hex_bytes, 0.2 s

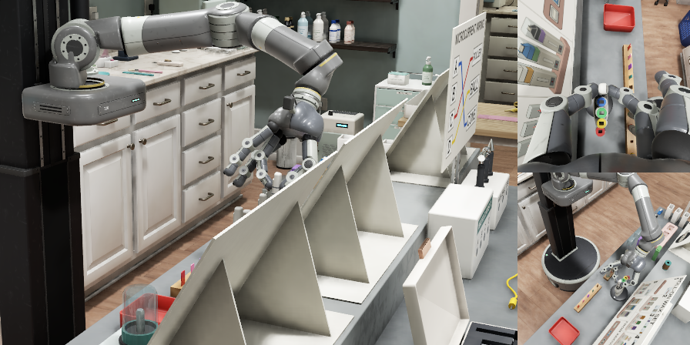R 48 495 1666, -30 80 -53, -90 -6 42, 11, tips 0 -20 174, 30 95 176, 0 15 176, -30 95 176. Camera 1536, 1 27 96, 100 -2 0

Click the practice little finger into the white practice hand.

7FA7FB806800800800FFF800800800800800800800800800800800800
